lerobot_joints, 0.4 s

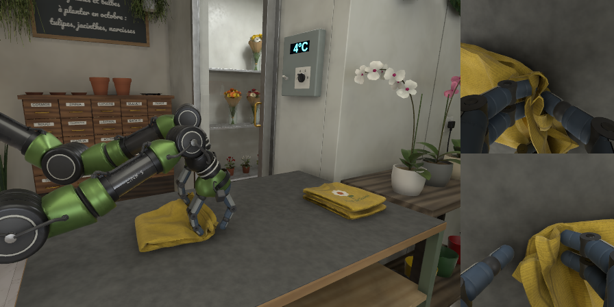R joints -16 44 72 -6 -78 -167, 734 -39 831, -3 5 -100, -100 -6 3, 46, tips 0 -32 146, 12 31 147, -12 31 147. L joints -12 50 67 -4 -95 -164, 702 80 862, -31 -7 -95, 95 6 -31, 1, tips 0 9 143, 12 -9 145, -12 -9 145. Torso joints 447. Base. Camera 571 -671 1166, 31 93 -22, 95 -32 1
{"right_j1.pos": -15.9, "right_j2.pos": 43.6, "right_j3.pos": 72.2, "right_j4.pos": -5.7, "right_j5.pos": -77.7, "right_j6.pos": -167.1, "right_grip.pos": 37, "right_thumb_x.pos": 0.0, "right_thumb_y.pos": -32.3, "right_thumb_z.pos": 145.7, "right_index_x.pos": 11.5, "right_index_y.pos": 30.8, "right_index_z.pos": 146.9, "right_middle_x.pos": -11.5, "right_middle_y.pos": 31.1, "right_middle_z.pos": 146.8, "left_j1.pos": -11.8, "left_j2.pos": 49.8, "left_j3.pos": 67.5, "left_j4.pos": -3.6, "left_j5.pos": -95.2, "left_j6.pos": -164.2, "left_grip.pos": 1, "left_thumb_x.pos": 0.0, "left_thumb_y.pos": 9.3, "left_thumb_z.pos": 142.7, "left_index_x.pos": 11.5, "left_index_y.pos": -9.0, "left_index_z.pos": 145.0, "left_middle_x.pos": -11.5, "left_middle_y.pos": -9.2, "left_middle_z.pos": 144.9, "t1.pos": 446.8, "forward.pos": 0.0, "left.pos": 0.0, "turn_left.pos": 0.0}

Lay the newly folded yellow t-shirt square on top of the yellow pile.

{"right_j1.pos": -15.2, "right_j2.pos": 48.8, "right_j3.pos": 62.0, "right_j4.pos": -3.8, "right_j5.pos": -79.8, "right_j6.pos": -167.2, "right_grip.pos": 37, "right_thumb_x.pos": 0.0, "right_thumb_y.pos": -32.7, "right_thumb_z.pos": 145.8, "right_index_x.pos": 11.5, "right_index_y.pos": 31.0, "right_index_z.pos": 147.0, "right_middle_x.pos": -11.5, "right_middle_y.pos": 31.6, "right_middle_z.pos": 146.9, "left_j1.pos": -11.8, "left_j2.pos": 49.7, "left_j3.pos": 67.6, "left_j4.pos": -3.6, "left_j5.pos": -95.3, "left_j6.pos": -164.2, "left_grip.pos": 0, "left_thumb_x.pos": 0.0, "left_thumb_y.pos": -9.4, "left_thumb_z.pos": 132.9, "left_index_x.pos": 11.5, "left_index_y.pos": 6.1, "left_index_z.pos": 138.4, "left_middle_x.pos": -11.5, "left_middle_y.pos": 6.4, "left_middle_z.pos": 137.9, "t1.pos": 446.8, "forward.pos": 0.0, "left.pos": 0.1, "turn_left.pos": 0.0}
